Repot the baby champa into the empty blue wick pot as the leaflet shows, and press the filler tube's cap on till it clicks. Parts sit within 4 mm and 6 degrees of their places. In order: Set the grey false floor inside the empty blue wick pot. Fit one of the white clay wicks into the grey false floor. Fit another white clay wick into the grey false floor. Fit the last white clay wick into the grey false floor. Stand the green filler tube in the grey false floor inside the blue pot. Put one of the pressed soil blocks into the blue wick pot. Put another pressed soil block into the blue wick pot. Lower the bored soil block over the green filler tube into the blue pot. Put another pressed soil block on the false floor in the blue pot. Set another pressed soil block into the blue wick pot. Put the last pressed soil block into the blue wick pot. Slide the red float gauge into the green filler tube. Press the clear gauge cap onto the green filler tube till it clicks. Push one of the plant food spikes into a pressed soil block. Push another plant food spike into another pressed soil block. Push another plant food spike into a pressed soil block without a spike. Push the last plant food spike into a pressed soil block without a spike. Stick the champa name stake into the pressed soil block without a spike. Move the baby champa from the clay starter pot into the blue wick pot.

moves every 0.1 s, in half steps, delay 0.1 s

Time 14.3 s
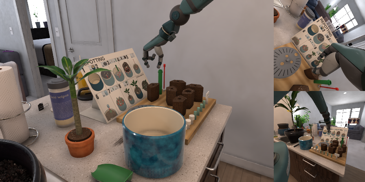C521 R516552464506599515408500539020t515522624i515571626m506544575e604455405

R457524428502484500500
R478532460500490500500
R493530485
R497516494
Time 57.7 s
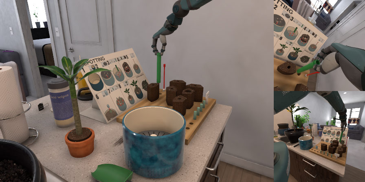C521 R528543506500600500434500575016t515533624i524562625m507563625e606466424

R444480413500484500500
R448488408500484500500
R451490406498484500500
R453490404498484500500
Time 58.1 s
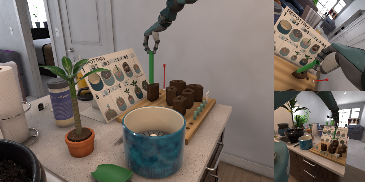C521 R517539487500600500425500567016t515533624i524562625m507563625e604460415

R455490400500482500500
R459488399500482500500
R463488399498484500500
R467490397498484500500
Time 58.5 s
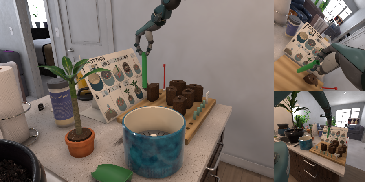C521 R508537466500600500417500556016t515533624i524562625m507563625e603456406

R471490396500482500500
R472488394500482500500
R476486394500482500500
R480488393500482500500
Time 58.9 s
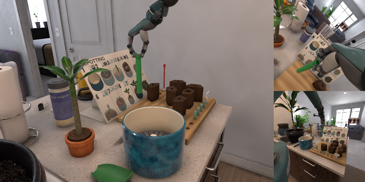C521 R501535444500600500411500545016t515533624i524562625m507563625e603452398

R486490393498482500500
R488488391498482500500
R492488390500482498500
R498488392500482498500
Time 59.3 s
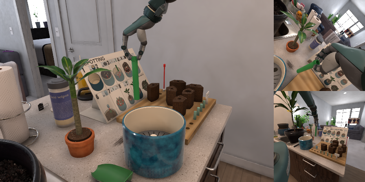C521 R498532421500600500405500532016t515533624i524562625m507563625e605449389

R502492391500482500500t500508498m499493497
R505502395500482500500
R507536417500486500500
R503572445498492500500
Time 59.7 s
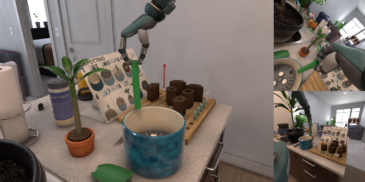C521 R499532399500600501402500518016t515532624i524562625m506563625e608446382

R501594472498496500500
R499594490
R500576496
R502552498
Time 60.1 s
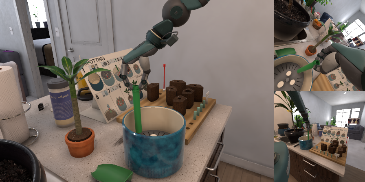C521 R499550394500600500401500516016t515532624i524562625m506563625e602449381

R502526500500500500500
hold
hold
hold
hold
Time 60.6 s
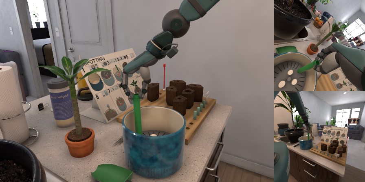C521 R499557393500600500401500516016t515532624i524562625m506563625e598452382

R500498500504496502500
R500498500507492505500
R500500500509490505500
R502500500509490505500
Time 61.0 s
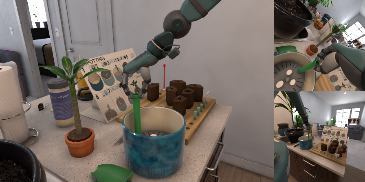C521 R499557394498600503401497512016t515532624i524562625m506563625e599451382

hold
hold
R500506502t499509497
R500514502
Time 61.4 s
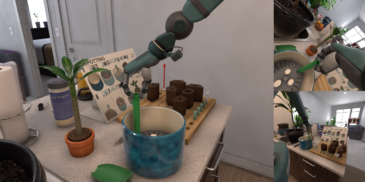C521 R499557394496600506400495508016t515532624i524562625m506563625e599451381

R500516500
R500514500
hold
hold
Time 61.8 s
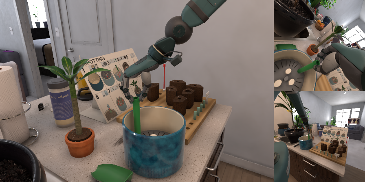C521 R499560394496600506400495508015t514532624i523562625m506563625e597452382

R500500500
hold
R500504500
R502518498500498502500
R502534496
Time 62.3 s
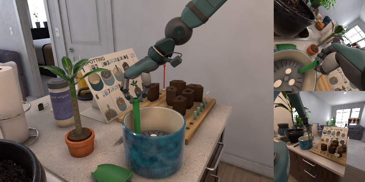C521 R499561394495600506400495508015t514532624i523562625m506563625e597453382

R500538498500498502500
R498532498
R500518500
R502504500t501508498i500497500m500493497
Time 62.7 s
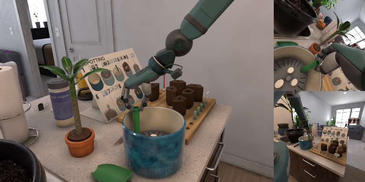C521 R499568393494600507400494507015t514532624i523562625m506563625e593456382

R502500500500500500500
hold
Rt501507499i500498500m500495498
Rt500502499i500500499m500498499
Rt500499500i500501500m500501500
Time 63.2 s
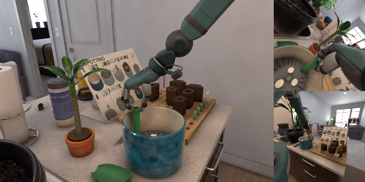C521 R499568393494600507400494507016t514532624i524562625m506563625e593456382

Rt500497500i500503500m500503500
Rt500495500i500505500m500506500
Rt501491500i500510500m500508500
Rt501493500i500507500
Rm500503500
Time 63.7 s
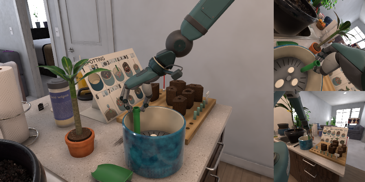C521 R499568393494600507400494507028t514526624i524568625m506569625e593456382

hold
hold
hold
hold
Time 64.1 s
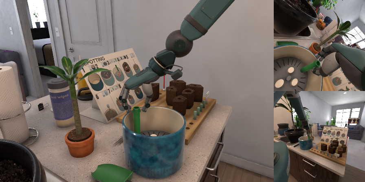C521 R499568393494600507400494507035t515522624i524572625m506572625e593456382

hold
hold
R500482502t500495501i500505500m500505500
R501466512502500498500t500483501i500517500m500517500
